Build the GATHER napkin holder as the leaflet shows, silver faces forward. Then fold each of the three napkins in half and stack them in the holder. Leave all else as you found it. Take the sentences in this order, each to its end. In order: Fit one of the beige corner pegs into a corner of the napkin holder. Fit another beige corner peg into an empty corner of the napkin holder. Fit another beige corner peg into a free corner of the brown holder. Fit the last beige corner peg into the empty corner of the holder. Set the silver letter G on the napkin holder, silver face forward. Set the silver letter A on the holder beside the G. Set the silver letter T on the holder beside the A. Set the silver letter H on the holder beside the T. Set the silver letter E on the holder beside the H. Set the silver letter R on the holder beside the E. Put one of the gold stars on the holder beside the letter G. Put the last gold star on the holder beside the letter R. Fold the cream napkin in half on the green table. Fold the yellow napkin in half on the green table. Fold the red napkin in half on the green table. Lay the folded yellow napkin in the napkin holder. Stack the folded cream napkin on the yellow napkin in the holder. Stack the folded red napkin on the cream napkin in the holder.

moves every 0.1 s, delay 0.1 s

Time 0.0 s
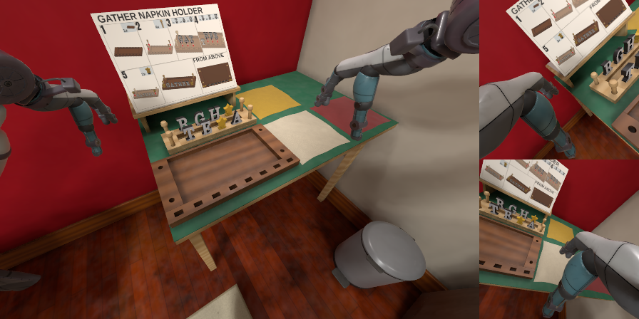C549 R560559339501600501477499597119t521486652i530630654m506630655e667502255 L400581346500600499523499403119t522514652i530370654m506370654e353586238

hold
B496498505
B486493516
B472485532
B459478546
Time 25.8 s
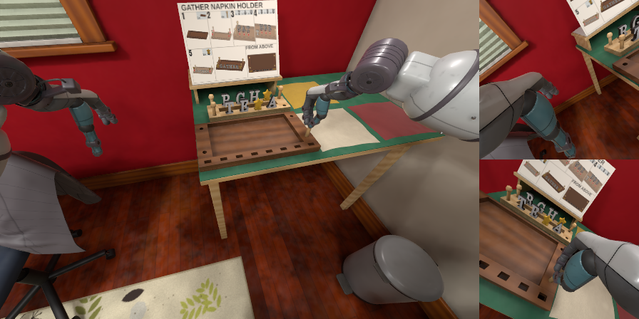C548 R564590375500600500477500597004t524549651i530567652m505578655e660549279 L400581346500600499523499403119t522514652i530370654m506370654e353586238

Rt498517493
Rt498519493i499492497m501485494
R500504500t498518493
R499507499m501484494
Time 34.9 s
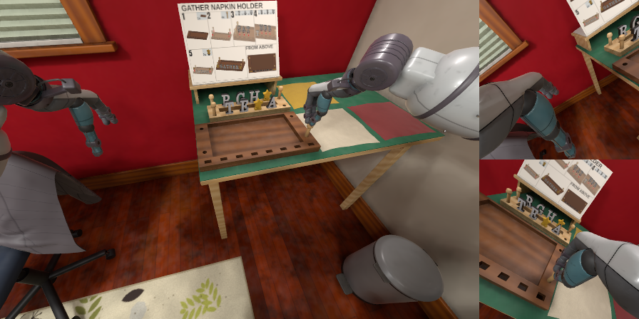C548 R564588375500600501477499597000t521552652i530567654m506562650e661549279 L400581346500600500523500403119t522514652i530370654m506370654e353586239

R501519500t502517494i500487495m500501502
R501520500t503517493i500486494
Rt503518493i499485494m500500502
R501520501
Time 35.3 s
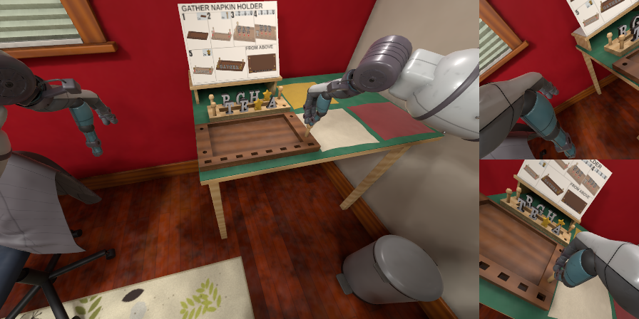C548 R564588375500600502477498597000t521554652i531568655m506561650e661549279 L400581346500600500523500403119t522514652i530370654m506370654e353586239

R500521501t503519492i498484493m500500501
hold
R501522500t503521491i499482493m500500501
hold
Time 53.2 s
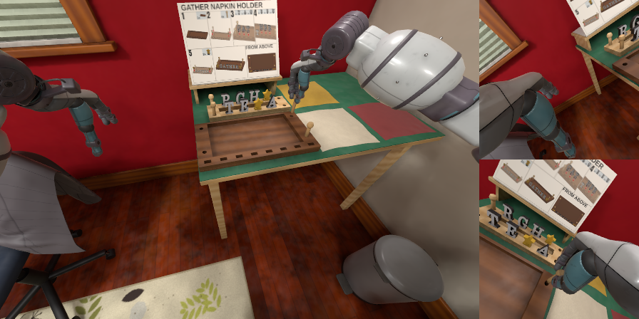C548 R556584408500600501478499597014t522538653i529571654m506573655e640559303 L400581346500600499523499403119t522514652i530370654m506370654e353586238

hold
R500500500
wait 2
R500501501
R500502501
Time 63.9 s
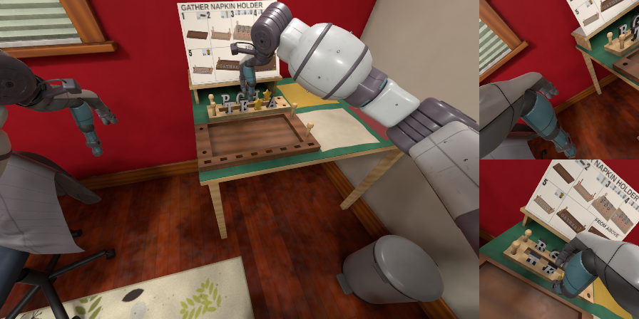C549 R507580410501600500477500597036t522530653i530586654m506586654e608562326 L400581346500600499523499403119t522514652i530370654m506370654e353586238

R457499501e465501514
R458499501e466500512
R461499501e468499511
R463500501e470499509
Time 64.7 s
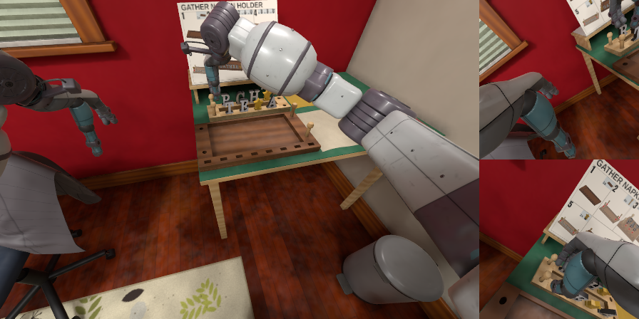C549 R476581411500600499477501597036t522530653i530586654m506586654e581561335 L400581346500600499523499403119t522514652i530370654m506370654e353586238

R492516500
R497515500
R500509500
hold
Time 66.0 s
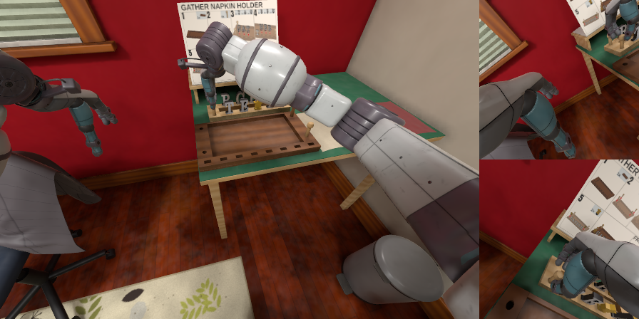C549 R472590411500600500477500597036t522530653i530586654m506586654e577566334 L400581346500600499523499403119t522514652i530370654m506370654e353586238

R500505500
R500503500
hold
hold
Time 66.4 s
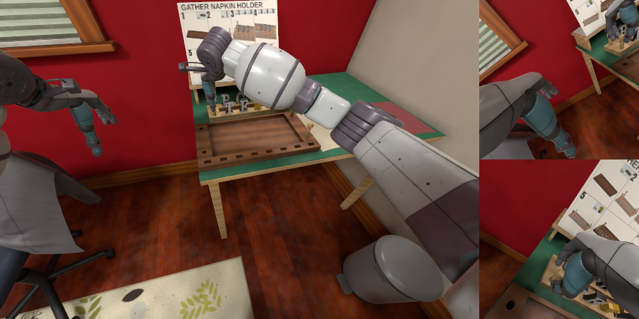C549 R472593411500600500477500597036t522530653i530586654m506586654e578567334 L400581346500600499523499403119t522514652i530370654m506370654e353586238

hold
Rt500502500i500498500m500496500
Rt500504500i500496500m500495500
Rm500495500
Rt500503500i500496500m500495500
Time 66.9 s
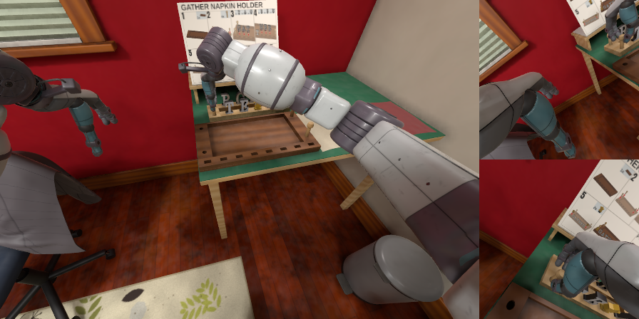C549 R472593411500600500477500597032t522531653i530584654m506583655e578567334 L400581346500600499523499403119t522514652i530370654m506370654e353586238

Rt500503500i500496500m500495500
Ri500496500m500495500
Rt500503500i500496500m500495500
Rt500503500i500496500m500495500
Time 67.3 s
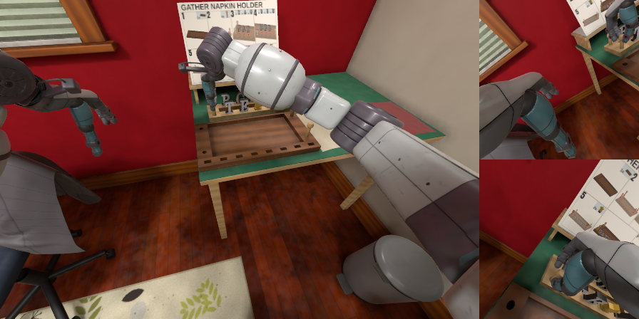C549 R472593411500600500477500597022t522535653i530578654m506576655e578567334 L400581346500600499523499403119t522514652i530370654m506370654e353586238

Rt499503500i500496500m500495500
Rt499498500i500496500m500500499
Ri500496500m500501499
Ri500496500
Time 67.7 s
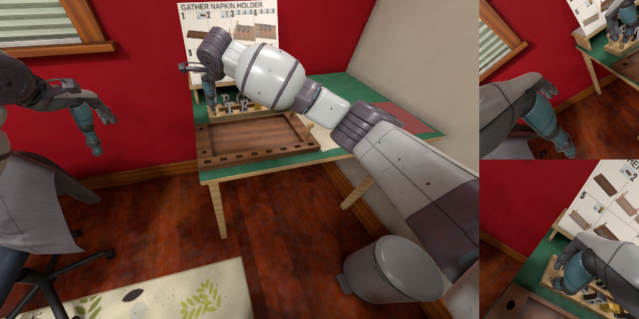C549 R472593411500600500477500597018t522535653i530573654m506574655e578567334 L400581346500600499523499403119t522514652i530370654m506370654e353586238

Ri500496500
Ri500496500
Ri500495500
Ri500495500
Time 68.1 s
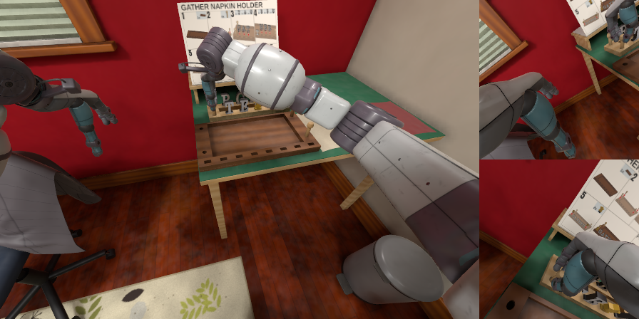C549 R472593411500600500477500597017t521534653i530569655m506574654e578567334 L400581346500600499523499403119t522514652i530370654m506370654e353586238

Rt500505499i500499499m500499499
Rt501507499i499499499m500498500
Rt501505499
Ri500498499m500497499
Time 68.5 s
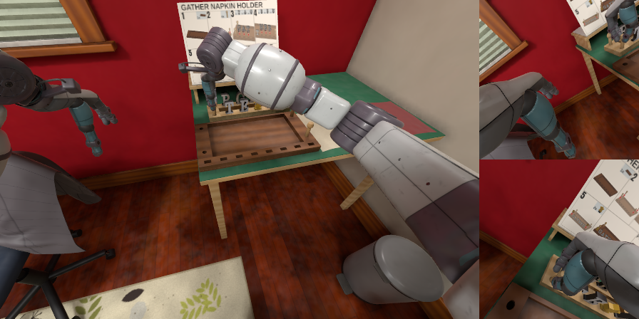C549 R472593411500600500477500597014t521536653i530566654m506574654e578567334 L400581346500600499523499403119t522514652i530370654m506370654e353586238

Rt500504500i500497499
hold
Rt500506499i500497499m500497499
R500497500t499507498i500496499m501496499
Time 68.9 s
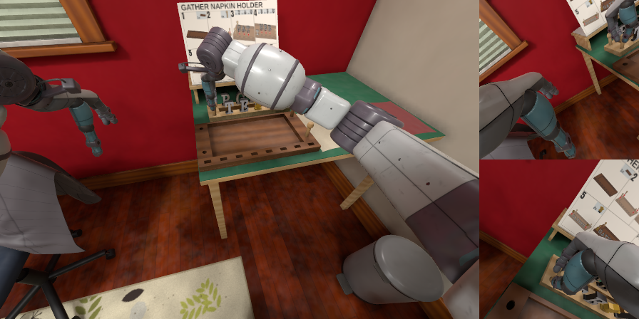C549 R472593411500600500477500597012t522537653i530565654m505574654e578567334 L400581346500600499523499403119t522514652i530370654m506370654e353586238

R500492500m501495499
R500486500
R500482500t500507499e501489503
R500481496
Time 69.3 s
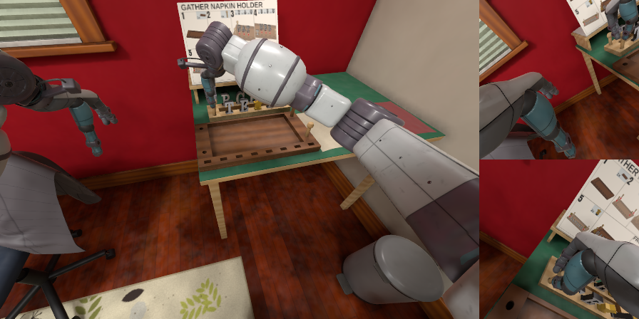C549 R472589411500600500477500597011t521537653i530564654m506574655e577566334 L400581346500600499523499403119t522514652i530370654m506370654e353586238

R500482489t500508498
R499486481
R499492474m500494497
R498498469500500500500t500508498
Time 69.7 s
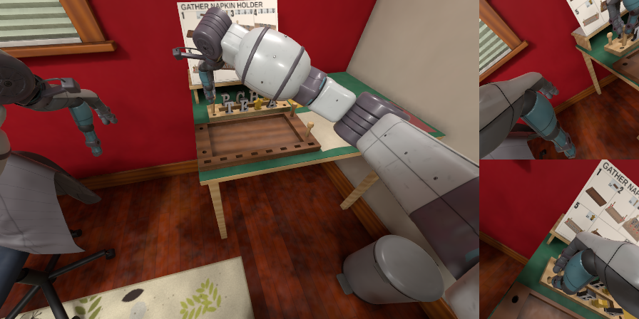C549 R472582405500600500477500597011t521538653i530564654m506574655e578563335 L400581346500600499523499403119t522514652i530370654m506370654e353586238

R498501466t500509498e509504497
R498500464e508503497
R498500463e506503497
R498500462e504504498
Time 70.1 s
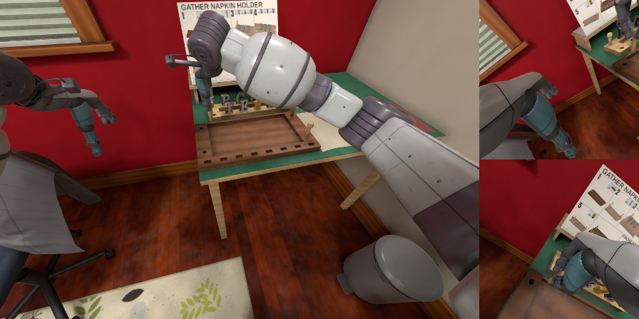C549 R471582391499600501477499597010t522538653i530564654m505574655e582565334 L400581346500600499523499403119t522514652i530370654m506370654e353586238

R498500463e503504498
R498500463e502505498
R498500464e501504499
R498501465e499504499
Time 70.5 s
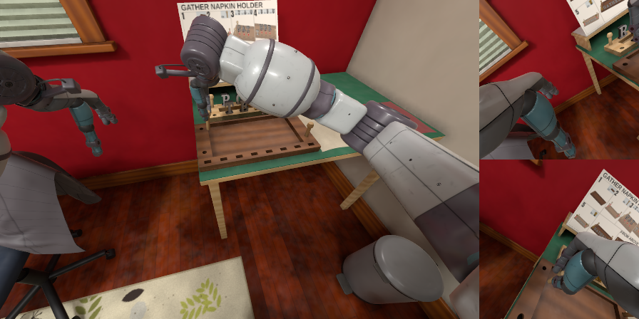C549 R470582376499600501477499597010t522538653i530564654m505574655e584567333 L400581346500600499523499403119t522514652i530370654m506370654e353586238

R498500467e498504499
R498499469e497503500
R498500471e497503500
R498501474e496502500
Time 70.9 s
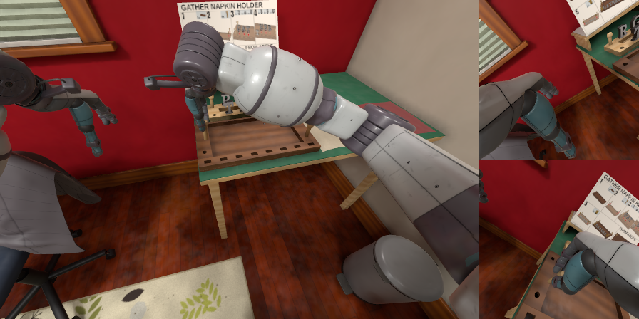C548 R470582362499600501477499597010t522538653i530564654m505574655e584569332 L400581346500600499523499403119t522514652i530370654m506370654e353586238

R498502478
R499506484
R499509492
R500510497t499508498i500498499m501493497
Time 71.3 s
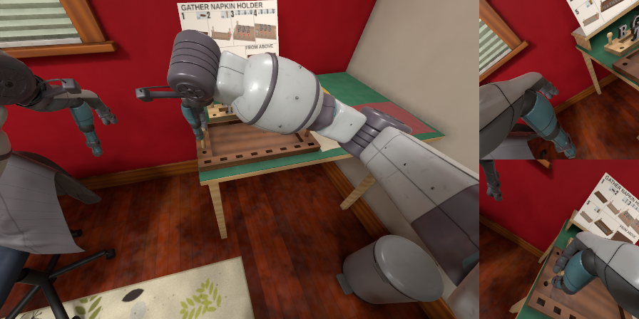C548 R469584354500600501477499597010t522538653i530564654m505574655e583570332 L400581346500600499523499403119t522514652i530370654m506370654e353586238

hold
hold
hold
R499500500500500499500
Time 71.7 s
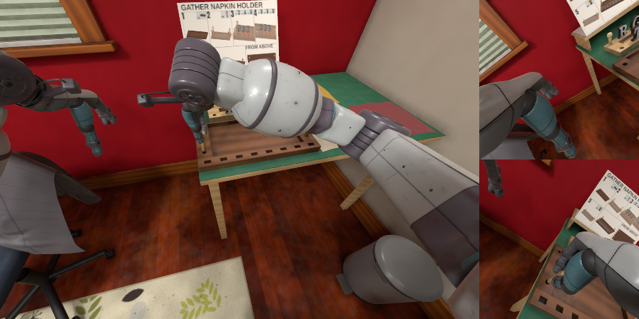C549 R469586354500600500477500597010t522538653i530564654m506574655e583572332 L400581346500600499523499403119t522514652i530370654m506370654e353586238

R498502501501500497500
R496503500501500495500e491492505
R495504500502500494500e490487507
R495504500502500495500e492485506
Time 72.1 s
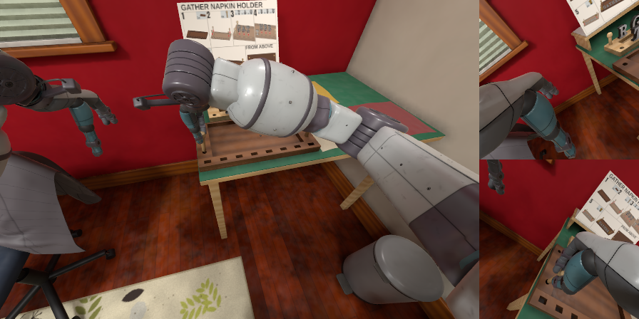C549 R468586354503600501477500597010t522538653i530564654m506574655e581570332 L400581346500600499523499403119t522514652i530370654m506370654e353586238

R497503500501500497500e497485505
R499503500e501490502
R501503500
R501503500
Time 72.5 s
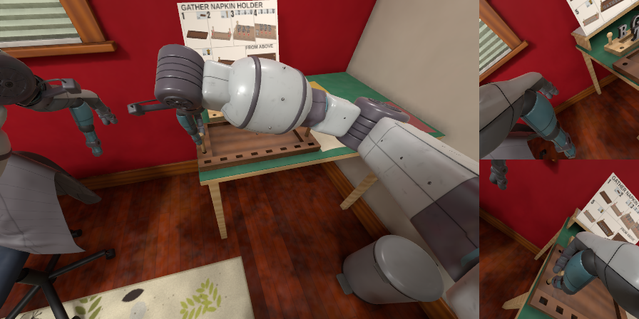C549 R467588354508600503477499597010t522538653i530564654m506574655e579565335 L400581346500600499523499403119t522514652i530370654m506370654e353586238

R500504500
R500504500
R500504500
R500503500
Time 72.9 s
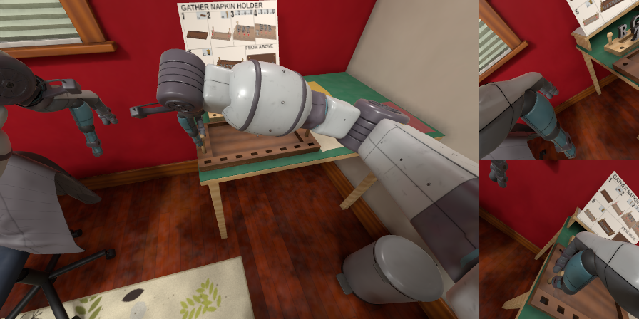C549 R467590354508600503477499597010t522538653i530564654m506574655e580566334 L400582346500600499523499403119t522514652i530370654m506370654e353586238

R500503500
R500503500
R500503500
R500503500
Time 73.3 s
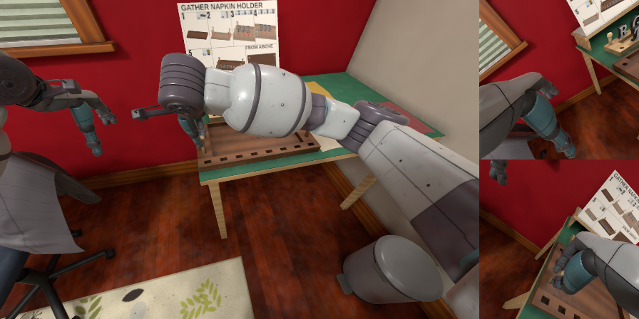C549 R467591354508600503477499597010t522538653i530564654m506574655e580567334 L400582346500600499523499403119t522514652i530370654m506370654e353586238

R500503500
R500504500
R500504500
R500503500
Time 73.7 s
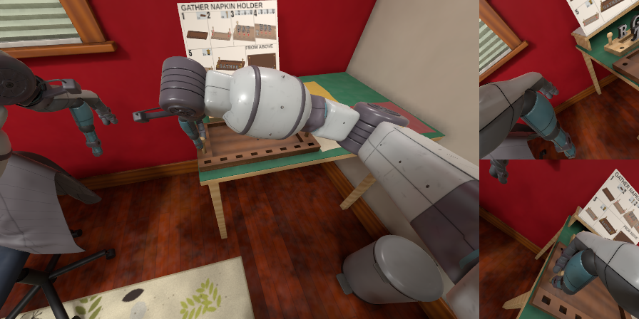C549 R467592354508600503477499597010t522538653i530564654m506574655e580567334 L400582346500600499523499403119t522514652i530370654m506370654e353586238

R500503500
R500503500
hold
hold
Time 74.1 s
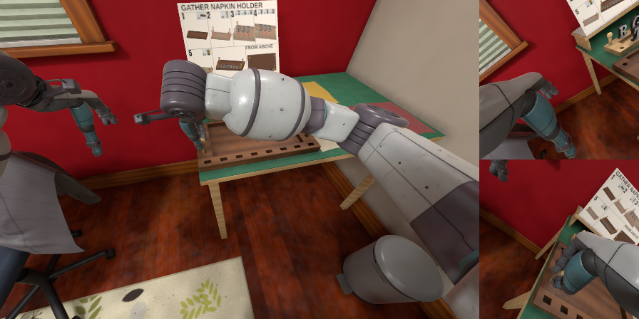C549 R467593354508600503477499597010t522538653i530564653m506574655e580568333 L400582346500600499523499403119t522514652i530370654m506370654e353586238

Rt498508498i500499500m500492497
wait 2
Rt499505499m500496498
Rt500501500i500500499m500499500
Rt500499500i500501500m501500500
Rm501501500
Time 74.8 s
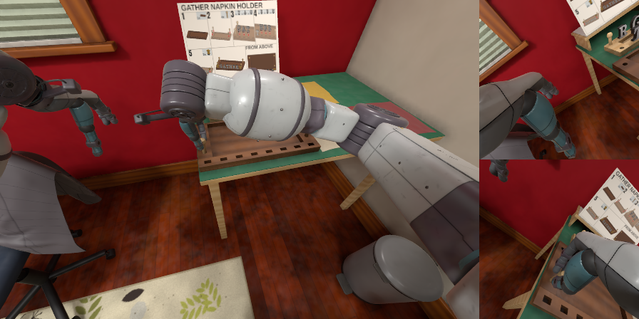C548 R467593354508600503477499597012t521537653i530564653m505574655e580568333 L400582346500600499523499403119t522514652i530370654m506370654e353586238

Rt500499500i500502501
Rt500499500i500502500m500501500
Rt500496500i500505500m500505500
Rt500492499i500512500m500509499
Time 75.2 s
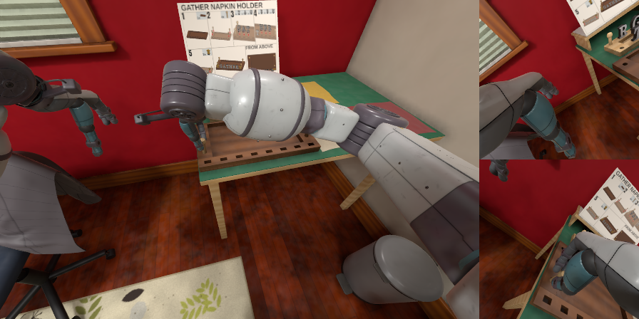C549 R467594354508600503477499597015t521536653i530566654m506576655e580568333 L400582346500600499523499403119t522514652i530370654m506370654e353586238

Rt500491500i500517501m500510500
Rt500495500i500515501m500506500
Rt500499500
Rt500501500
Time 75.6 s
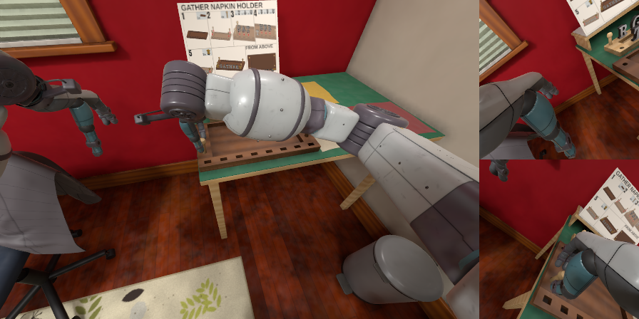C549 R467594354508600503477499597038t521527653i530584655m506586655e580568333 L400582346500600499523499403119t522514652i530370654m506370654e353586238

Rt500502501
hold
Rt500501500
hold
hold
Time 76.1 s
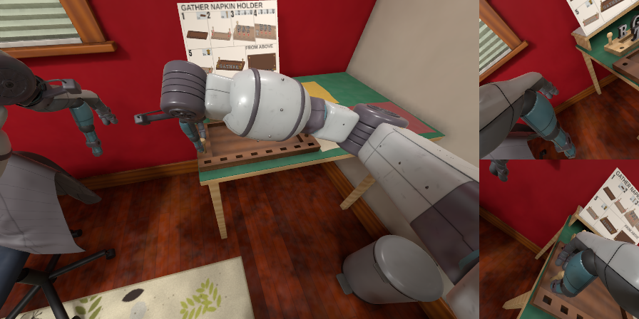C549 R467594354508600503477499597036t521529653i530586655m506586655e580568333 L400582346500600499523499403119t522514652i530370654m506370654e353586238

hold
R500495500
R500489500
R499483500
R499481501e497487505
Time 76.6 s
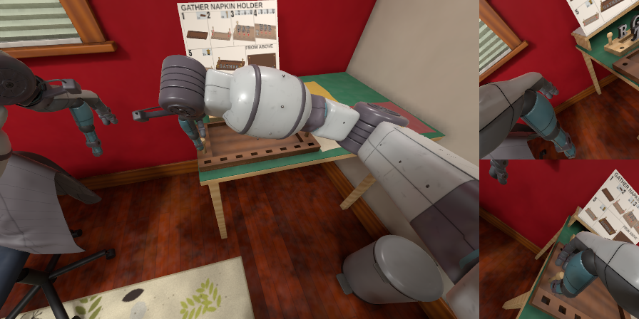C549 R467591354508600503477499597037t521529653i530586655m506586655e580567334 L400582346500600499523499403119t522514652i530370654m506370654e353586238

R500480506
R501482513
R501488521499500501500
R501495527
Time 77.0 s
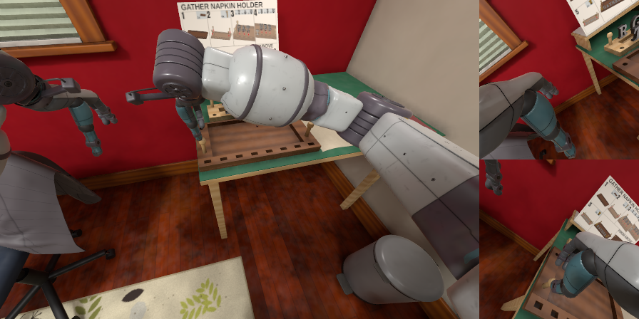C549 R467583357508600503477499597037t521529653i530586655m506586655e579562335 L400581346500600499523499403119t522514652i530370654m506370654e353586238

R501498532500500502500
R500499534500500502500e504496500
R501500536500500502500e504496500
R501500537500500502500e502497500
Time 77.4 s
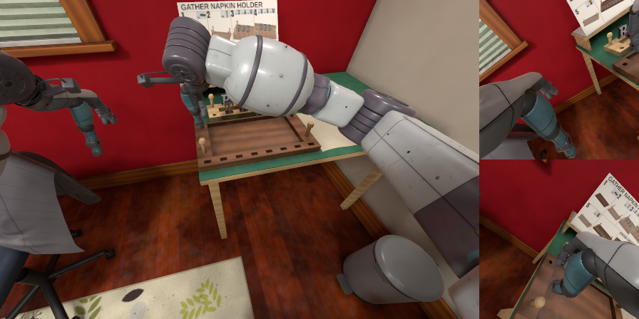C549 R467582371506600501477500597037t521529653i530586655m506586655e580561335 L400581346500600499523499403119t522514652i530370654m506370654e353586238

R501500538500500502500e501498500
R500500539500500502500e499498501
R500500540500500502500e497498501
R500499540501500502500e496498501
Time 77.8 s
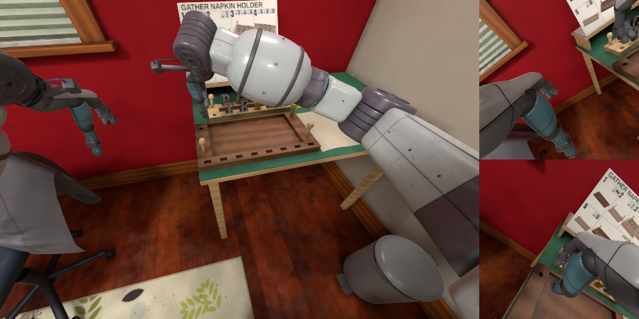C548 R468582386504600500477501597037t521529653i530586655m506586655e580559336 L400581346500600499523499403119t522514652i530370654m506370654e353586238

R501499540501500503500e496497501
R501500540e495497502
R501500539500500502500
R500500538500500502500
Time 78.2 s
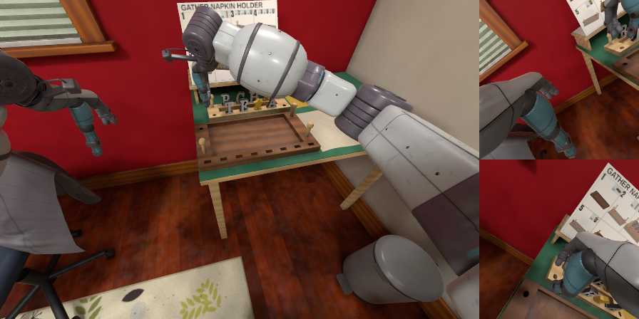C548 R468582401502600500477501597037t521529653i530586655m506586655e577558337 L400581346500600499523499403119t522514652i530370654m506370654e353586238

R500499537
R500499535
R500500532
R500503530e489494502
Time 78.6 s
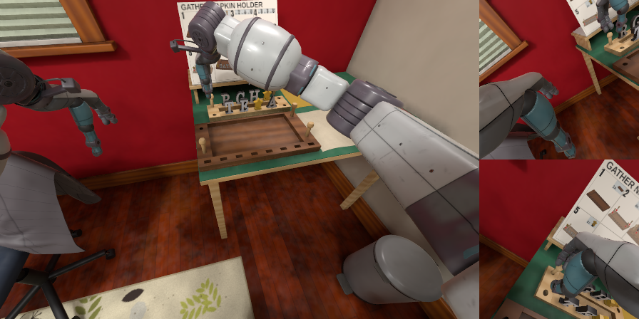C549 R468581418500600499477502597037t521529653i530586655m506586655e572556338 L400581346500600499523499403119t522514652i530370654m506370654e353586238

R500509524
R500515517
R500520508
R500520503
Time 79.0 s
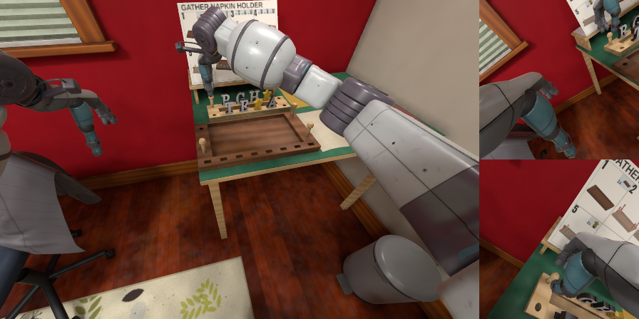C548 R469586427500600499477501597037t521529653i530586655m506586655e567556338 L400581346500600499523499403119t522514652i530370654m506370654e353586238

R500518500
R500514500
R500508500
hold
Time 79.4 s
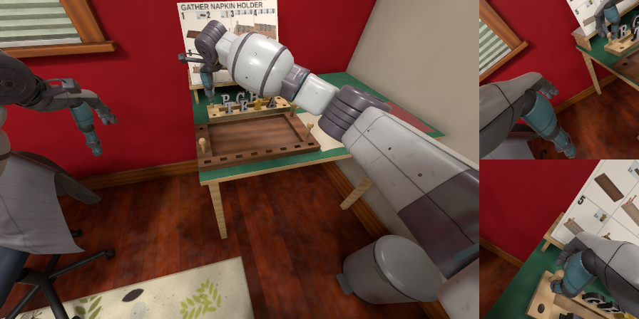C549 R468592427500600499477501597037t521529653i530586655m506586655e568560338 L400581346500600499523499403119t522514652i530370654m506370654e353586238

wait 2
Rt500504500i500496500m500496500
R501499500t500505500i500494500m500494500
Rt500505500i500494500m500494500
Rt500505500i500494500m500494500
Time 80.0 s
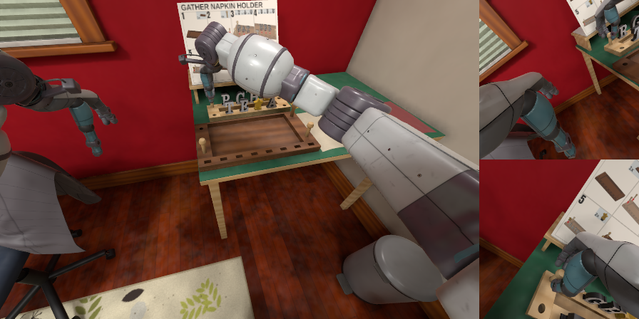C549 R469593427500600500477500597030t521532653i530582655m506583655e568560337 L400581346500600499523499403119t522514652i530370654m506370654e353586238

Rt500504500i500494500m500494500
Rt500504500i500494500m500494500
Rt500505500i500494500m500494500
Rt500500499i500498500m500497500
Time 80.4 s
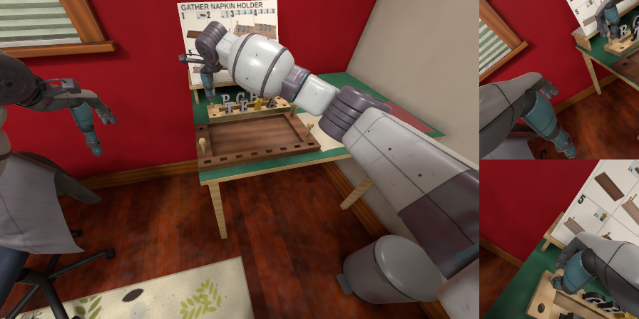C549 R469592427500600500477500597018t521537653i530575655m506575655e568560337 L400581346500600499523499403119t522514652i530370654m506370654e353586238

Rt500504499i499497499m500499499
Rt501508498i499496498m500498498
Rt501511497i500494497
Ri500494498
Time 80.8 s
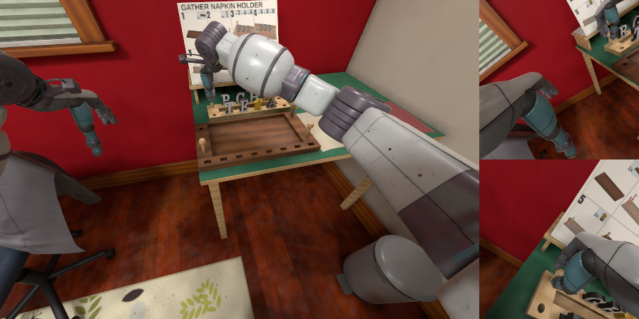C549 R469592427500600500477500597016t522537653i530573655m506574655e568560337 L400581346500600499523499403119t522514652i530370654m506370654e353586238

Ri500493498m500496499
Rt500506499i499495499m500497499
R500495500
R500488500
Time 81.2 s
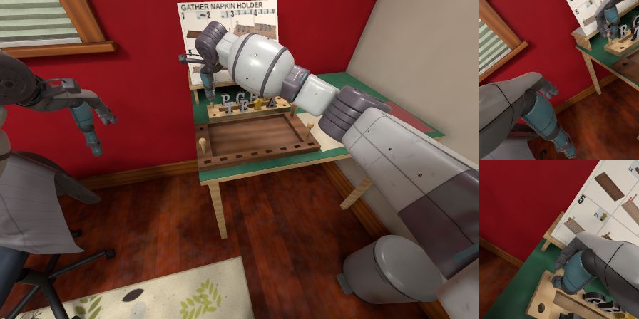C549 R469592427500600500477500597014t522539653i530573655m506574655e568560337 L400581346500600499523499403119t522514652i530370654m506370654e353586238

R499481499
R499479498e501487502
R498481490
R497485480
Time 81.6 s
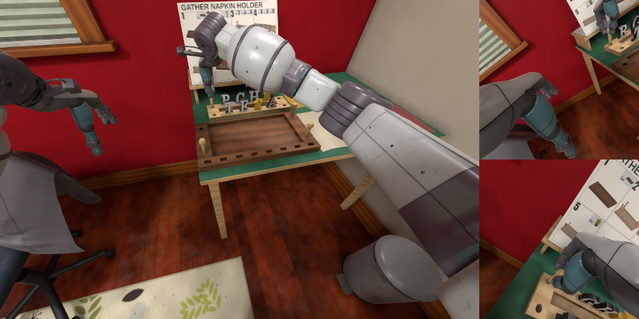C549 R468586427500600500477500597015t521538653i530573655m505574655e568557338 L400581346500600499523499403119t522514652i530370654m506370654e353586238

R495492470
R494497466t500508498
R494500464t500509498i500494498m500497499
R494500463t500510498e509504498
